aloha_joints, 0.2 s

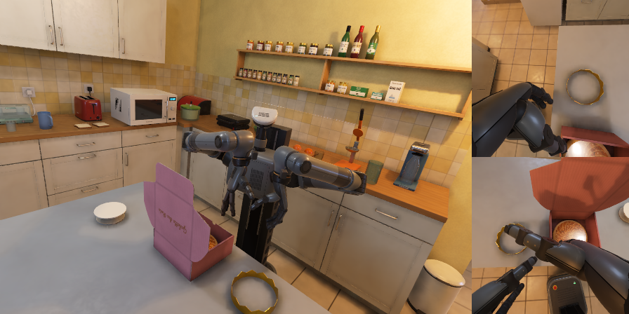R joints 108 24 -64 64 -77 96 -69, 473 188 229, -35 56 -75, 61 -46 -64, 85, tips 117 36 64, 31 123 115, 6 153 101, -21 137 105. L joints 83 96 -57 106 -72 99 -24, 489 253 203, 44 -52 -73, 34 -66 67, 75, tips 17 -2 124, 28 -92 125, 6 -93 124, -17 -92 121. Torso joints 521. Base. Camera 1199 519 677, -82 -46 -34, -53 84 13
[1.445, 1.677, -0.992, 1.845, -1.259, 1.722, -0.426, 0.78, 0.017, -0.002, 0.124, 0.028, -0.092, 0.125, 0.006, -0.093, 0.124, -0.017, -0.092, 0.121, 1.888, 0.423, -1.118, 1.109, -1.345, 1.677, -1.201, 0.89, 0.117, 0.036, 0.064, 0.031, 0.123, 0.115, 0.006, 0.153, 0.101, -0.021, 0.137, 0.105, 0.521, 0.000, 0.000, 0.000]

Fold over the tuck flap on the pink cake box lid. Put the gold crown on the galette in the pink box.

[1.438, 1.655, -0.997, 1.840, -1.326, 1.733, -0.566, 0.59, 0.017, -0.012, 0.124, 0.027, -0.084, 0.125, 0.006, -0.081, 0.124, -0.016, -0.080, 0.121, 1.875, 0.522, -1.072, 1.184, -1.382, 1.590, -1.221, 0.99, 0.121, 0.023, 0.059, 0.030, 0.117, 0.118, 0.006, 0.153, 0.101, -0.021, 0.138, 0.104, 0.521, 0.000, 0.000, 0.000]
